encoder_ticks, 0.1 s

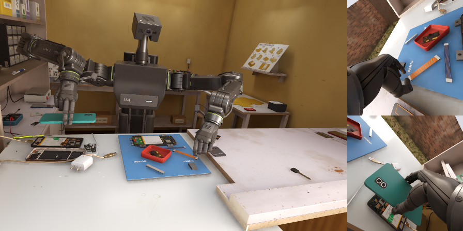R joints 134 58 -124 117 80 -62 50, 518 -238 103, 2 -8 -100, 99 14 1, 72, tips 13 -2 105, 20 82 105, 6 82 106, -9 36 47, -19 35 43. L joints 108 48 -112 88 104 -45 1, 609 196 24, -2 -4 -100, -81 58 0, 7, tips 15 -26 90, 15 -53 91, 5 -37 62, -8 -34 55, -18 -33 50. Torso joints 667. Base. Camera 1260 -37 375, -93 19 -31, 16 98 12
3578,2710,636,3375,2962,1344,2620,72,13,-2,105,20,82,105,6,82,106,-9,36,47,-19,35,43,3271,2592,776,3045,3228,1541,2061,7,15,-26,90,15,-53,91,5,-37,62,-8,-34,55,-18,-33,50,667,0,0,2048

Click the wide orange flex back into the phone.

3578,2710,636,3375,2962,1344,2620,57,15,33,103,19,64,106,5,65,104,-9,36,46,-18,35,43,3255,2590,773,3044,3218,1556,2063,7,15,-26,90,15,-53,91,5,-37,62,-8,-34,55,-18,-33,50,667,0,0,2048
